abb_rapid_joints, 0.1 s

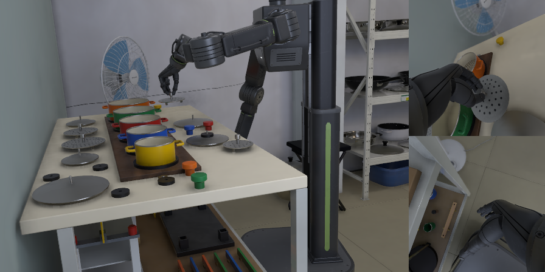R joints 7 20 -53 21 132 -14 22, 276 -277 441, 27 73 -63, 10 -68 -73, 81, tips 13 -10 103, 18 89 104, 3 90 105, -11 90 102, -24 88 86. L joints 77 36 -84 118 51 -69 52, 478 16 969, 1 -1 -100, -83 56 -1, 8, tips 13 -28 104, 19 -49 104, 5 -49 105, -8 -34 51, -18 -33 45. Torso joints 731. Base. Camera 352 1622 1177, 0 -97 -24, -100 1 -6
T_ROB_R: MoveAbsJ [7.3,20.3,-53.3,20.6,132.1,-13.8,21.7], vmax, fine, tool0;
T_ROB_R: g_MoveTo 80.6;
T_ROB_R: Set_thumb [12.5,-10.4,103.3];
T_ROB_R: Set_index [17.7,89.0,104.3];
T_ROB_R: Set_middle [3.3,89.7,105.3];
T_ROB_R: Set_ring [-10.5,89.9,102.2];
T_ROB_R: Set_little [-23.7,87.9,85.7];
T_ROB_L: MoveAbsJ [76.7,35.7,-83.8,118.1,50.9,-68.7,51.9], vmax, fine, tool0;
T_ROB_L: g_MoveTo 8.5;
T_ROB_L: Set_thumb [12.9,-28.1,103.7];
T_ROB_L: Set_index [19.0,-49.4,104.1];
T_ROB_L: Set_middle [5.0,-49.0,104.8];
T_ROB_L: Set_ring [-8.4,-33.7,50.6];
T_ROB_L: Set_little [-17.6,-33.1,45.4];
Set_torso [730.9];
Set_base [0.0,0.0,0.0];

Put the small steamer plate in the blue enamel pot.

T_ROB_R: MoveAbsJ [7.2,20.6,-53.9,21.2,132.0,-13.5,22.5], vmax, fine, tool0;
T_ROB_R: Set_index [17.8,89.0,104.3];
T_ROB_R: Set_ring [-10.6,89.9,102.2];
T_ROB_L: MoveAbsJ [79.0,47.0,-81.9,121.6,57.4,-67.2,47.1], vmax, fine, tool0;
T_ROB_L: g_MoveTo 0.0;
T_ROB_L: Set_thumb [13.0,-41.0,99.7];
T_ROB_L: Set_index [18.4,-45.0,102.5];
T_ROB_L: Set_middle [4.9,-42.1,101.8];
T_ROB_L: Set_ring [-8.4,-34.2,48.6];
T_ROB_L: Set_little [-17.5,-33.0,44.3];
